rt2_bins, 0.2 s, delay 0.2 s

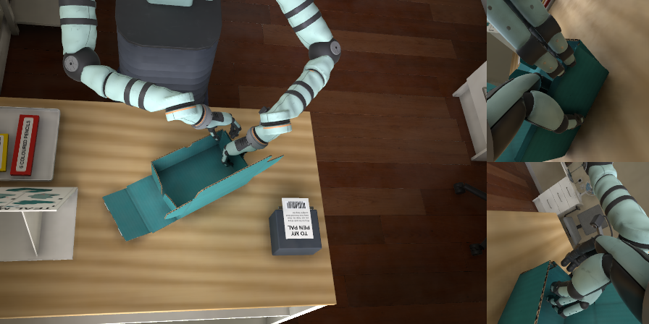R 469 151 84, 19 26 -95, -24 95 21, 28, tips 13 19 105, 17 59 105, 4 60 105. L 519 185 27, 10 10 -99, -20 98 8, 13, tips 15 -26 105, 18 -55 106, 3 -49 104. Base. Camera 1066 -64 1221, -40 21 -89, 7 98 19

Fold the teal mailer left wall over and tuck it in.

0 128 128 128 128 128 128 167 128 128 128 128 128 128 128 128 128 128 128 128 126 128 129 208 128 128 128 128 128 128 128 128 128 128 128 128
